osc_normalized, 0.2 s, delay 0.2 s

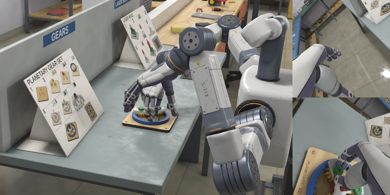R 469 -165 54, 0 0 -100, 29 96 0, 18, tips 15 29 124, 24 62 125, 6 62 125, -10 42 56, -22 42 51. L 322 457 339, 0 0 -100, -100 0 0, 96, tips 15 12 123, 21 -106 124, 4 -106 125, -13 -107 122, -28 -104 102. Camera 42 1581 828, 24 -90 -37, -96 -27 5

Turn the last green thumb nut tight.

[0.002, -0.004, 0.017, -0.002, -0.007, 0.631, 0.49, 0.000, 0.000, 0.000, 0.000, 0.000, 0.000, 0.000, 0.000, 0.000, 0.000, 0.000, 0.000, 0.000, 0.000, 0.000, 0.000, 0.000, 0.000, 0.000, 0.000, 0.000, -1.00, 0.000, 0.000, 0.000, 0.000, 0.000, 0.000, 0.000, 0.000, 0.000, 0.000, 0.000, 0.000, 0.000, 0.000, 0.000]
